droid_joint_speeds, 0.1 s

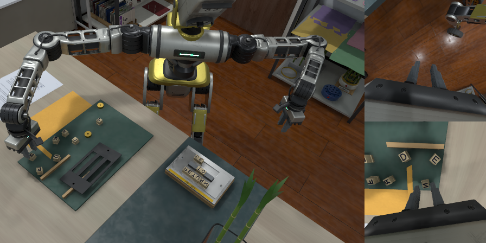R joints 94 77 -104 72 -86 82 -73, 417 -551 56, 0 1 -100, 93 -38 -1, 27. L joints 77 100 -73 128 -86 92 -54, 280 399 120, 0 0 -100, -99 -14 0, 28. Torso joints 302. Base. Camera 1073 -147 1075, -63 11 -77, 2 99 13

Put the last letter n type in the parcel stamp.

[0.00, 0.00, 0.00, 0.00, 0.00, 0.00, 0.00, 0.75, 0.00, 0.00, 0.00, 0.00, 0.00, 0.00, 0.00, 0.74, 0.000, 0.000, 0.000, 0.00]
